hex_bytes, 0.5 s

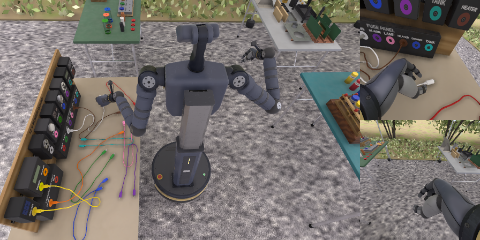R 485 940 1164, -51 85 15, 27 0 96, 13, tips 15 27 124, 16 67 126, 6 43 74, -10 40 66, -22 39 60. L -502 1230 1016, -32 70 64, 89 0 45, 14, tips 15 -26 124, 15 -67 125, 6 -44 75, -10 -41 66, -22 -39 59. Base. Camera 2057, 5 82 56, 100 -6 0

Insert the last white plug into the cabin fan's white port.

800800800800800800DD68008008008008008008008008008008008008008008007EC7E27F980B7EE7FFDB5800800800800800800800800800800800800800800800800800800
